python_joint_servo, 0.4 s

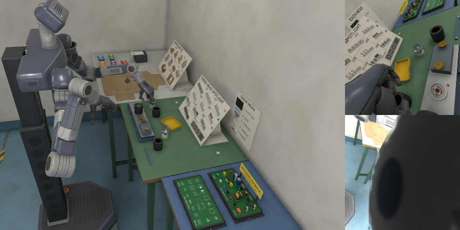R joints 98 64 -31 141 126 -108 0, 211 -231 367, 0 0 -100, 68 73 1, 96, tips 15 -12 123, 21 106 124, 4 106 125, -13 107 122, -28 104 102. L joints 54 47 -71 89 59 -68 -24, 528 181 141, 0 0 -100, -71 70 0, 19, tips 16 -22 106, 17 -70 108, 6 -44 74, -10 -41 66, -21 -40 59. Torso joints 658. Base. Camera 161 -1283 1106, 29 77 -57, 95 -31 7
right.servo_j([1.712, 1.121, -0.533, 2.464, 2.193, -1.888, 0.003])
right.gripper.move(0.096)
right.move_thumb(0.015, -0.012, 0.123)
right.move_index(0.021, 0.106, 0.124)
right.move_middle(0.004, 0.106, 0.125)
right.move_ring(-0.013, 0.107, 0.122)
right.move_little(-0.028, 0.104, 0.102)
left.servo_j([0.934, 0.818, -1.240, 1.546, 1.031, -1.191, -0.415])
left.gripper.move(0.019)
left.move_thumb(0.016, -0.022, 0.106)
left.move_index(0.017, -0.070, 0.108)
left.move_middle(0.006, -0.044, 0.074)
left.move_ring(-0.010, -0.041, 0.066)
left.move_little(-0.021, -0.040, 0.059)
torso.move(0.658)
base.move(0.000, 0.000, 0.000)

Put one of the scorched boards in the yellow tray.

right.servo_j([1.711, 1.120, -0.535, 2.465, 2.189, -1.888, 0.002])
left.servo_j([1.213, 0.763, -1.262, 1.507, 1.145, -1.240, -0.732])
left.gripper.move(0.016)
left.move_thumb(0.017, -0.025, 0.106)
left.move_index(0.017, -0.068, 0.108)
left.move_ring(-0.010, -0.040, 0.066)
left.move_little(-0.021, -0.039, 0.060)
